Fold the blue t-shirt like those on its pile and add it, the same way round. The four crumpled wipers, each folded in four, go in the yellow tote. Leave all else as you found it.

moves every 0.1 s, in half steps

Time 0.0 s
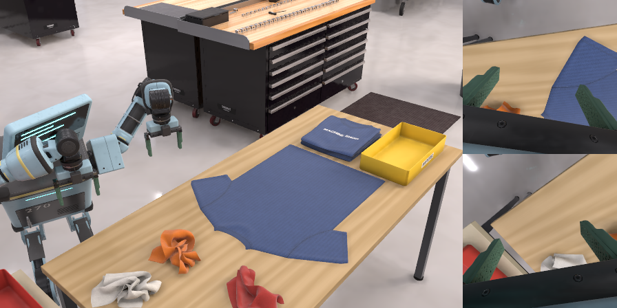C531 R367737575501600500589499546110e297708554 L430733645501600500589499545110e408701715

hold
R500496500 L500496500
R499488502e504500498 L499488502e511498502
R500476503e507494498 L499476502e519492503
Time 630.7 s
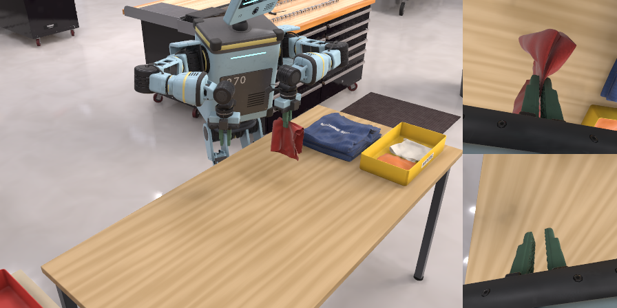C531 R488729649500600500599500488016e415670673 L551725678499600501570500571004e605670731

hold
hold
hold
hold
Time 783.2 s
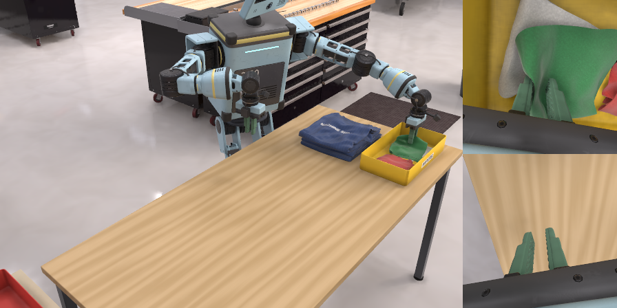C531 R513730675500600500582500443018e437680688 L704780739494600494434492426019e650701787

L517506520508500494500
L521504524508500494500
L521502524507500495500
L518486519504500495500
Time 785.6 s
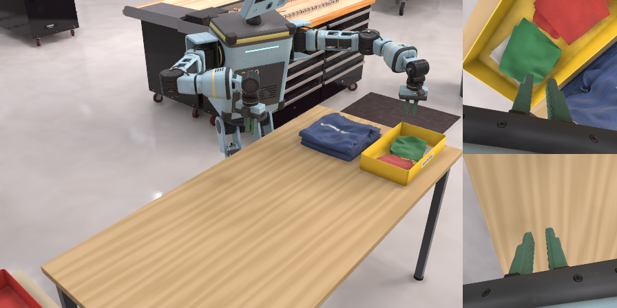C531 R513730675500600500582500443018e437680688 L689738724500600500403500526019e654676792

L463484460500538500500
L460484457502538501500
L459486459502536501500
L465490464499530502500
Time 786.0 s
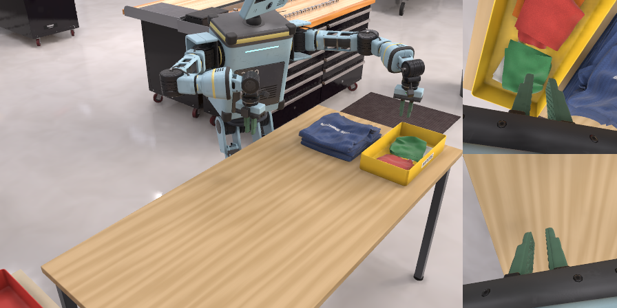C531 R513730675500600500582500443018e437680688 L681735716500600501414500551019e651675785

L477494475499522502500
L488498487
L495500496500502500500
hold
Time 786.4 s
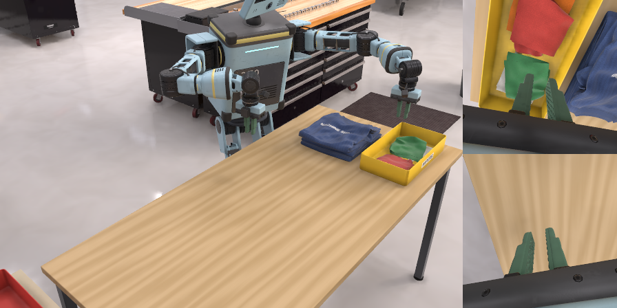C531 R513730675500600500582500443018e437680688 L678734712500600500420500560019e650675783

hold
hold
L485490502500500500540
L468480506500502500540
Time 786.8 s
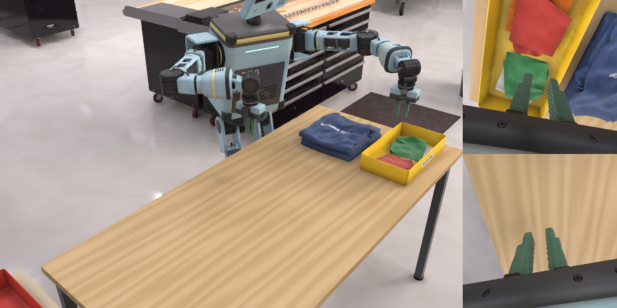C531 R513730675500600500582500443018e437680688 L676733712500600500420500560030e650674784

L447468509500502500540
L433460513500500500540e510470531
L426458515500500500540e508468531
L425458516500502500533
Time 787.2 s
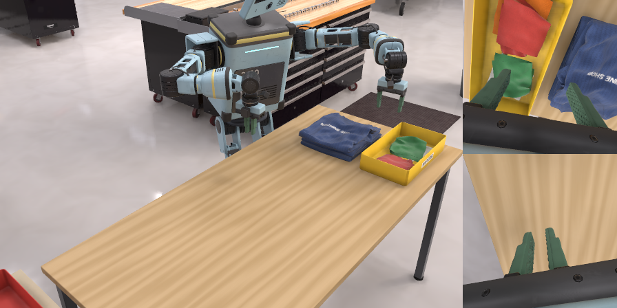C531 R513730675500600500582500443018e437680688 L661725715500600500420500560088e653669790

L423458515
L425462516
L425460516
L423460518
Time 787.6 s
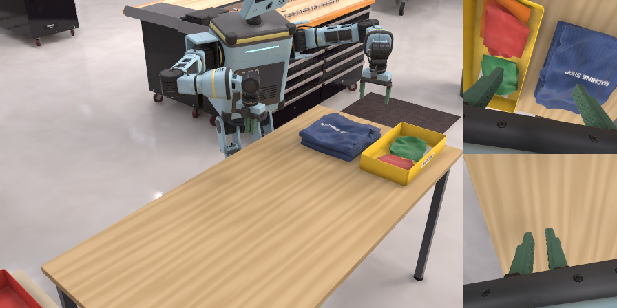C531 R513730675500600500582500443018e437680688 L645716719501600500421501561099e653664794

L425462519502502501500
L429466517
L432468517
L432468517e493476499
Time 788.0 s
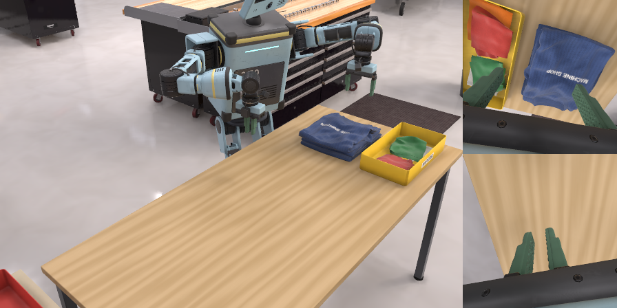C531 R513730675500600500582500443018e437680688 L630708723501600500421500562099e653660795

L432468517500502500500e491472498
L430470519
L432472520502502501500
L433468518
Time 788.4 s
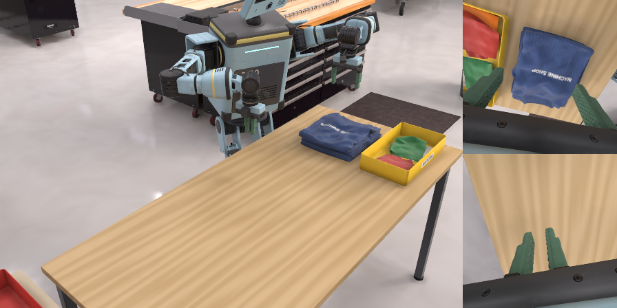C531 R513730675500600500582500443018e437680688 L615702727501600500422500563099e651655794

L432470520500502503500
L432472520
L432474520500502500500
L433472518
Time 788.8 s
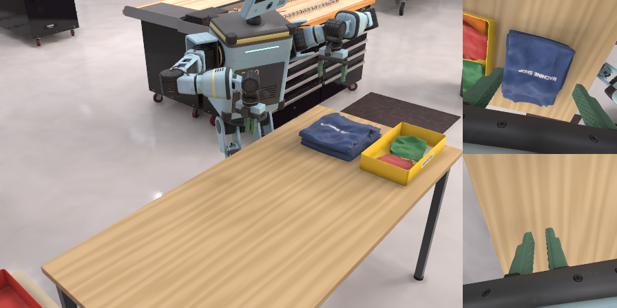C531 R513730675500600500582500443018e437680688 L600695732501600500423501564099e648650791

L446478516
L463484512e487478494
L481492507
hold
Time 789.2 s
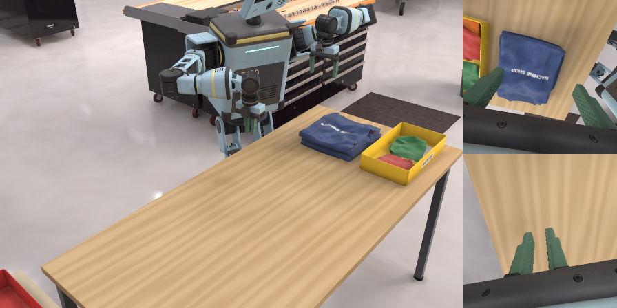C531 R513730675500600500582500443018e437680688 L593692734501600500423500564099e645646789

hold
hold
L500500500
hold
R500500500500500500540
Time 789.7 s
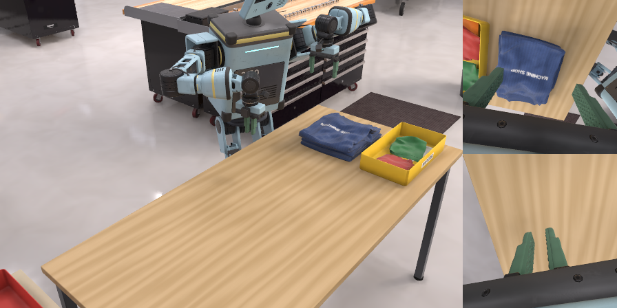C531 R513730675500600500582500443018e437680688 L594693734500600500423500564099e645646789

R500500500500500500540
R500500500500500500540
R500500500500500500540
R500500500500500500540
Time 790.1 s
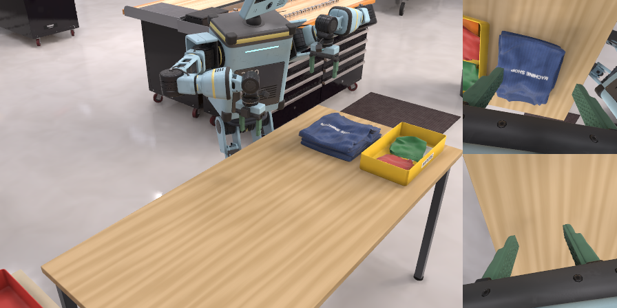C531 R513730675500600500582500443072e437680688 L594693734500600500423500564099e645646789

R500500500500500500535
hold
hold
hold
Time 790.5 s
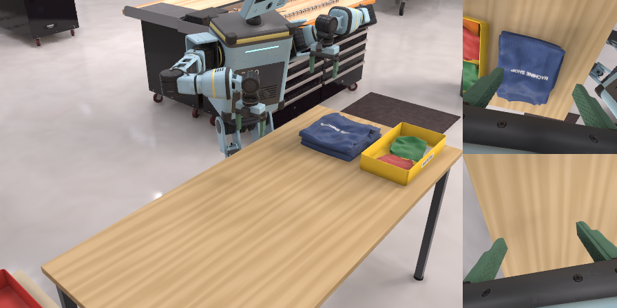C531 R513730675500600500582500443100e437680688 L594693734500600500423500564099e645646789

hold
hold
hold
hold
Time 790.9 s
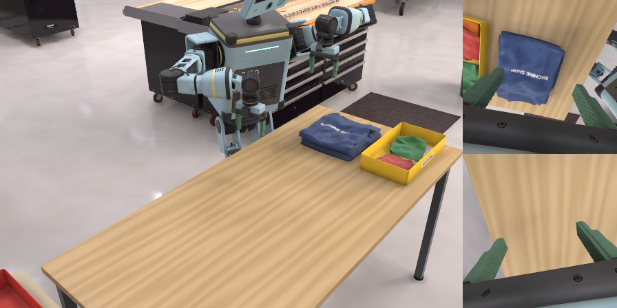C531 R513730675500600500582500443100e437680688 L594693734500600500423500564099e645646789

hold
hold
hold
hold
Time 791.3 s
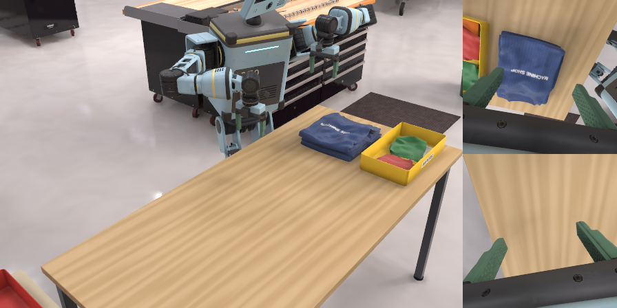C531 R513730675500600500582500443100e437680688 L594693734500600500423500564099e645646789

done
